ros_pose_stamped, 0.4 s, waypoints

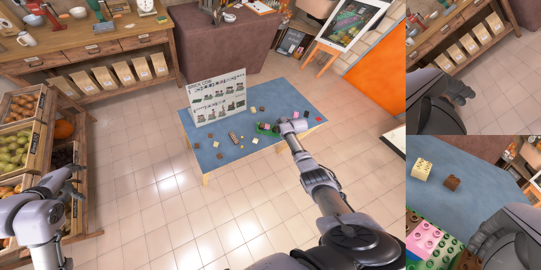R 463 -685 42, 1 1 -100, 78 -63 0, 25, tips 15 24 124, 22 64 125, 5 65 125, -12 43 56, -28 41 51. L 471 363 307, 0 0 -100, -100 0 0, 96, tips 15 12 123, 26 -105 124, 5 -106 125, -16 -106 122, -40 -102 103. Base. Head -23 62. Camera 219 -26 843, 43 -18 -88, -39 -92 0
right_pose: {position: {x: 0.4635, y: -0.6847, z: 0.0421}, orientation: {x: -0.902, y: -0.432, z: -0.007, w: 0.001}}
right_gripper: {position: 0.0254}
right_thumb: {thumb_x: 0.0147, thumb_y: 0.0243, thumb_z: 0.1243}
right_index: {index_x: 0.0220, index_y: 0.0644, index_z: 0.1252}
right_middle: {middle_x: 0.0050, middle_y: 0.0649, middle_z: 0.1249}
right_ring: {ring_x: -0.0118, ring_y: 0.0430, ring_z: 0.0556}
right_little: {little_x: -0.0278, little_y: 0.0406, little_z: 0.0509}
left_pose: {position: {x: 0.4709, y: 0.3635, z: 0.3073}, orientation: {x: 0.707, y: -0.707, z: 0.000, w: 0.000}}
left_gripper: {position: 0.0960}
left_thumb: {thumb_x: 0.0150, thumb_y: 0.0120, thumb_z: 0.1231}
left_index: {index_x: 0.0259, index_y: -0.1054, index_z: 0.1244}
left_middle: {middle_x: 0.0050, middle_y: -0.1062, middle_z: 0.1253}
left_ring: {ring_x: -0.0161, ring_y: -0.1063, ring_z: 0.1217}
left_little: {little_x: -0.0397, little_y: -0.1020, little_z: 0.1032}
base: {forward: 0.0000, left: 0.0000, turn_left: 0.000}
head: {pan: -0.399, tilt: 1.083}

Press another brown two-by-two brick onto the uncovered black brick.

right_pose: {position: {x: 0.4621, y: -0.6835, z: 0.0424}, orientation: {x: -0.902, y: -0.432, z: -0.007, w: 0.003}}
right_gripper: {position: 0.0119}
right_thumb: {thumb_x: 0.0153, thumb_y: 0.0286, thumb_z: 0.1232}
right_index: {index_x: 0.0221, index_y: 0.0628, index_z: 0.1249}
right_middle: {middle_x: 0.0050, middle_y: 0.0638, middle_z: 0.1246}
right_ring: {ring_x: -0.0117, ring_y: 0.0431, ring_z: 0.0556}
right_little: {little_x: -0.0276, little_y: 0.0407, little_z: 0.0510}
left_pose: {position: {x: 0.4705, y: 0.3645, z: 0.3075}, orientation: {x: 0.707, y: -0.707, z: 0.000, w: 0.000}}
base: {forward: 0.0000, left: -0.0001, turn_left: 0.000}
head: {pan: -0.397, tilt: 1.083}
